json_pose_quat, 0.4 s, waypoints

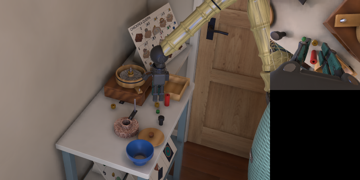R 615 -343 75, 0 0 -100, 22 -98 0, 36. Camera 504 1055 1158, 13 -79 -60, -99 -16 0
{"arm": {"position": [0.615, -0.343, 0.075], "rotation": [0.001, -0.994, -0.109, 0.001], "gripper": 0.036}}

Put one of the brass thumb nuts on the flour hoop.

{"arm": {"position": [0.616, -0.341, 0.025], "rotation": [0.002, -0.994, -0.108, -0.004]}}
